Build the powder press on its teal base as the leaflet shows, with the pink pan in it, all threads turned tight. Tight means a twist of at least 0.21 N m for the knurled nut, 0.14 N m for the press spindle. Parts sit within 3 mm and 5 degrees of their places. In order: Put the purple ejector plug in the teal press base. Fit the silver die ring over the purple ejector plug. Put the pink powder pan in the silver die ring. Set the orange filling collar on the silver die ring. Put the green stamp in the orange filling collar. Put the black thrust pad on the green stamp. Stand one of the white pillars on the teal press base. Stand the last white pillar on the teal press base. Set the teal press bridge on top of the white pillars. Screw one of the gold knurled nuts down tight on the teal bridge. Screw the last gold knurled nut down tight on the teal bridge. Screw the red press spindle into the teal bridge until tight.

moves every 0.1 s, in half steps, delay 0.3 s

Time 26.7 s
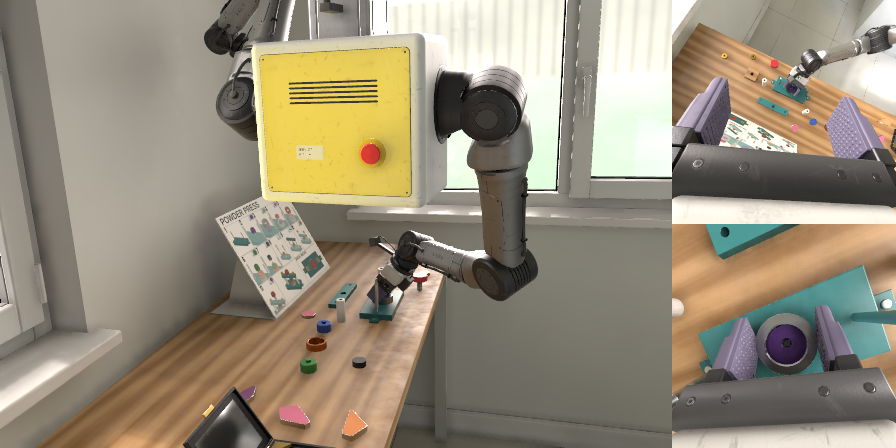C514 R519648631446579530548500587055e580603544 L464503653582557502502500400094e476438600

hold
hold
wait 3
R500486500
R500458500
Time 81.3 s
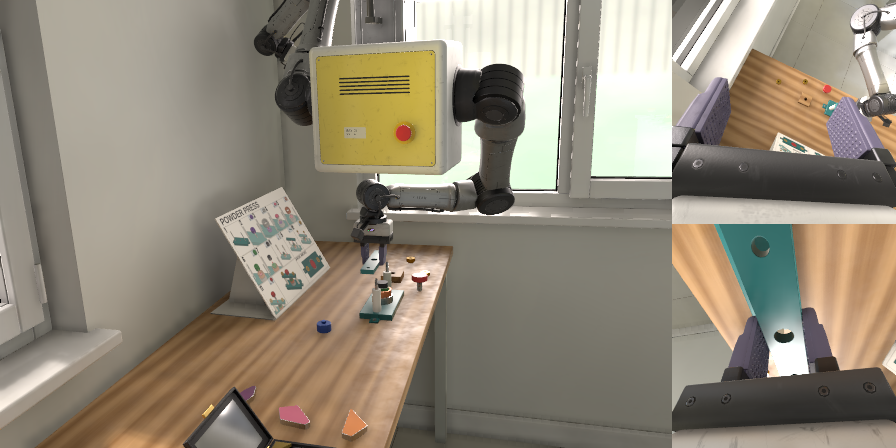C514 R519626631499600500404499527034e598584648 L485503727582557502502500400094e497438674

hold
hold
R500502502
R500504502
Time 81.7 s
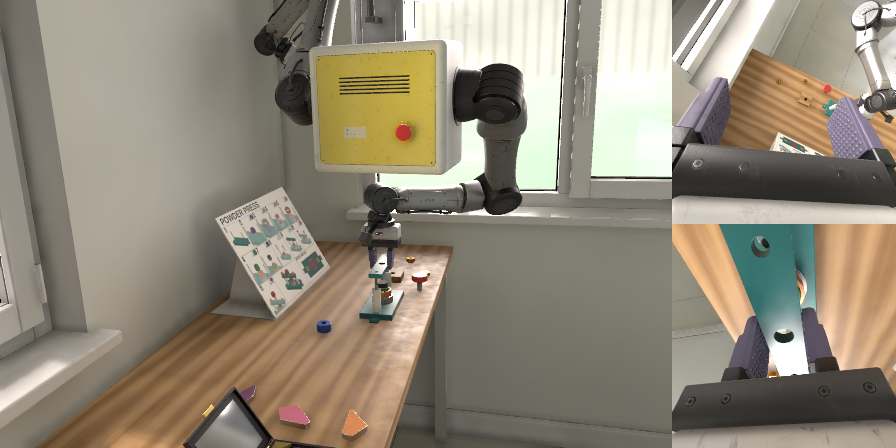C514 R522628629500600500404500527034e602584646 L485503727582557502502500400094e497438674

R500508500
R500510500
R500512500
R500512500
R500512500
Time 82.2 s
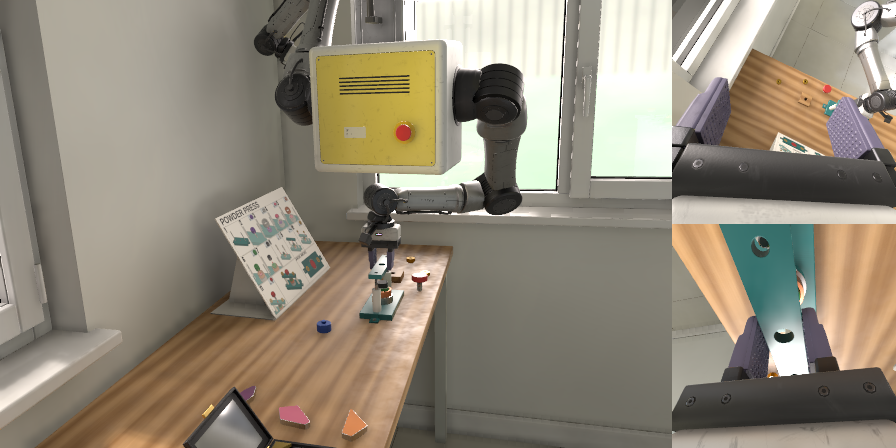C514 R522629629500600500404500527034e602584646 L485503727582557502502500400094e497438674

R500510500
R500510500
R500510500
R500512500
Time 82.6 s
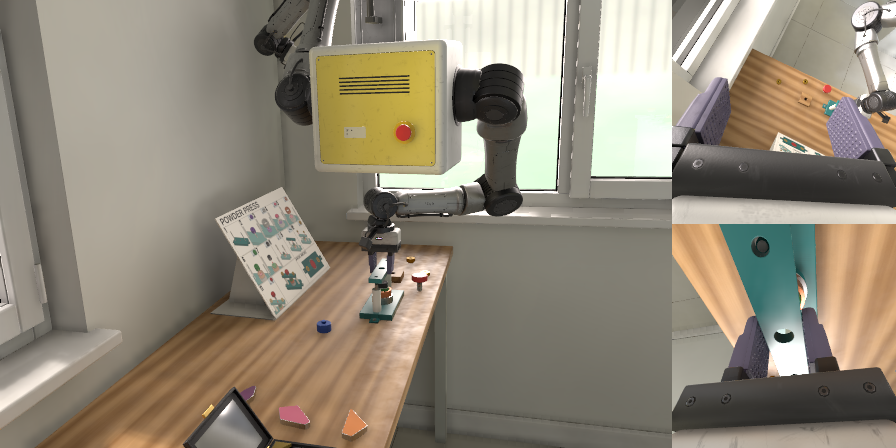C514 R522631629500600500404500527034e602584646 L485503727582557502502500400094e497438674

R500512500
R498512500
R500510500
R500510500
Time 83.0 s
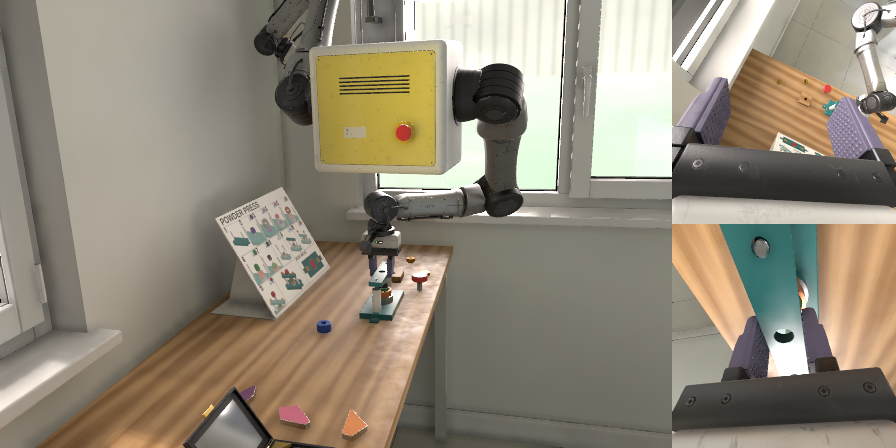C514 R522634629500600500404500527034e603585645 L485503727582557502502500400094e497438674

hold
hold
hold
R500502500500500500510
